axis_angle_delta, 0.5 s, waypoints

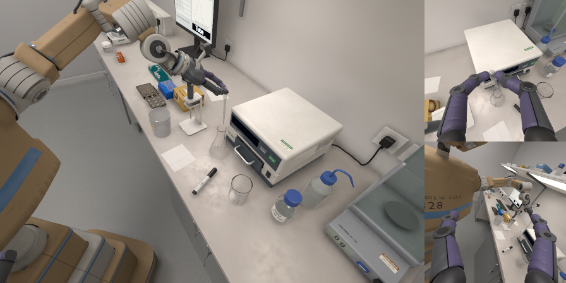R 346 -92 443, -48 87 -7, 78 46 42, 126, tips 0 -74 146, 0 74 147. L 506 499 315, 74 35 -57, 42 -91 0, 8, tips 0 7 146, 0 -18 147. Camera 569 -56 679, -10 67 -74, 97 22 6

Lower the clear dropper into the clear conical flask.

right position: 0.0 0.0 0.0; rotation: 0.78 -0.61 0.18 0.1
left position: 0.7 -0.5 -10.0; rotation: 0.30 0.94 -0.17 4.2; gripper: 0.0; thumb: 0.0 -0.2 -0.1; index: 0.0 0.5 -0.1
